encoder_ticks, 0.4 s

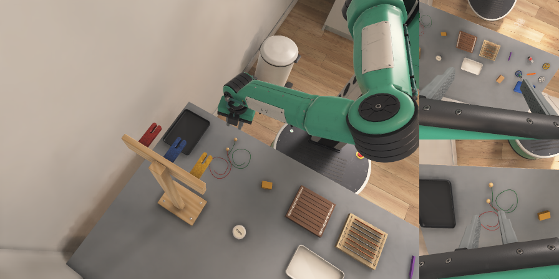R joints 102 -9 127 126 102 56 61, 350 -478 983, 0 1 -100, -4 100 1, 30. L joints 133 24 -89 101 -47 100 -99, 419 40 1462, 0 0 -100, 0 100 0, 110. Torso joints 779. Camera 770 -394 1836, -36 -15 -92, -38 93 -1
3204,1942,3490,3480,3208,2683,2741,30,3563,2323,1038,3194,1510,3186,920,110,779

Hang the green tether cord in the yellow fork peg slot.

3096,1963,3571,3429,3352,2653,2684,30,3563,2323,1038,3195,1510,3186,921,110,779
